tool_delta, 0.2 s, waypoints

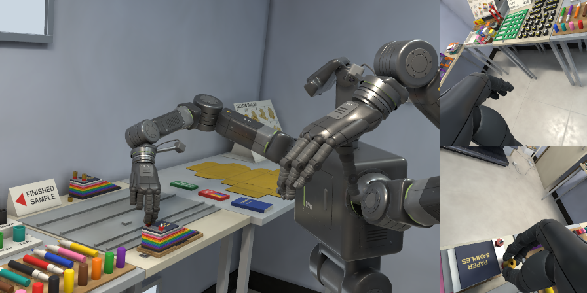R -138 464 1353, 1 100 1, 28 1 -96, 7, tips 15 35 124, 24 56 126, 6 58 125, -10 40 59, -21 40 54. L 169 203 792, 0 100 0, 95 0 31, 96, tips 15 12 123, 21 -106 124, 4 -106 125, -13 -107 122, -28 -104 102. Base. Camera 556, 2 19 98, 100 -10 0

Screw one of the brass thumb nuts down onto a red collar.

R500500500499500550493t502511497i499494498m500495498r500501499l500501498 L500500499500500500500 B500500500
